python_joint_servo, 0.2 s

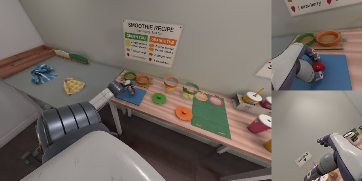R joints -10 26 44 131 -103 41 -134, 460 -388 355, 71 70 -2, 66 -66 36, 96, tips 15 -12 123, 21 106 124, 4 106 125, -13 107 122, -28 104 102. L joints -21 36 24 117 19 -57 61, 460 492 39, 43 -16 -89, -62 -77 -16, 25, tips 15 -24 124, 24 -60 126, 6 -67 125, -10 -41 61, -21 -40 55. Torso joints 664. Base. Head 48 45. Camera 104 61 598, 47 53 -71, 74 -67 0
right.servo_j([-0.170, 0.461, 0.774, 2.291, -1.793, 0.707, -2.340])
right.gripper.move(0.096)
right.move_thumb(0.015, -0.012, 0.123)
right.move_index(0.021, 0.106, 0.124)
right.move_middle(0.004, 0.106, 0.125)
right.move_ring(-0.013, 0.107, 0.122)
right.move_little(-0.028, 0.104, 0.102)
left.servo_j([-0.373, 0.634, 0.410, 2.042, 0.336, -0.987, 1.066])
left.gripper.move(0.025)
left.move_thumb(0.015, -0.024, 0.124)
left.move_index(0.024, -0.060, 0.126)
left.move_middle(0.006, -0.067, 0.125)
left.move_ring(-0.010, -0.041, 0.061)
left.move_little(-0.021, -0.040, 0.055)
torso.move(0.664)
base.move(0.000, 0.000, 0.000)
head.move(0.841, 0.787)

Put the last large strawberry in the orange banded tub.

right.servo_j([-0.169, 0.461, 0.773, 2.290, -1.793, 0.707, -2.340])
left.servo_j([-0.329, 0.684, 0.373, 2.076, 0.309, -1.020, 1.036])
left.gripper.move(0.010)
left.move_thumb(0.015, -0.029, 0.124)
left.move_index(0.023, -0.057, 0.125)
left.move_middle(0.006, -0.066, 0.125)
left.move_ring(-0.010, -0.041, 0.062)
